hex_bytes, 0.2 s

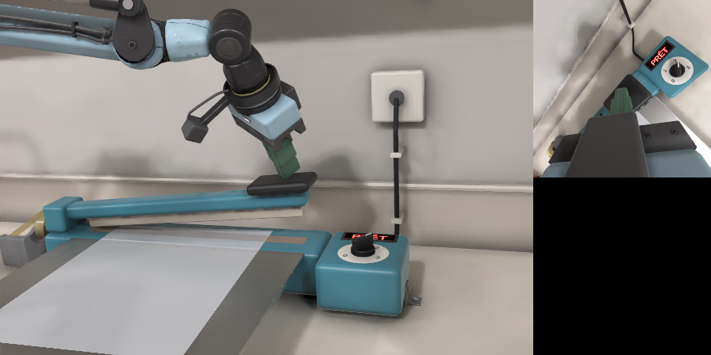R 14 193 749, 26 84 47, 56 27 -79, 0. Camera 378, -2 27 96, 100 7 0

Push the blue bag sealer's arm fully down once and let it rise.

7918698DE800800800FFB
